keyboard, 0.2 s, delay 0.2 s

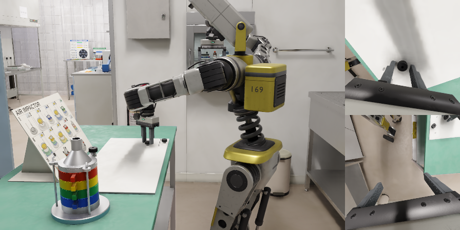R 200 124 1818, 0 100 0, -100 0 -7, 110. L -119 466 1590, 0 100 -1, -73 1 68, 39. Base. Camera 496, 0 21 98, 100 1 0

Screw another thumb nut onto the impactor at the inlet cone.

L> x25
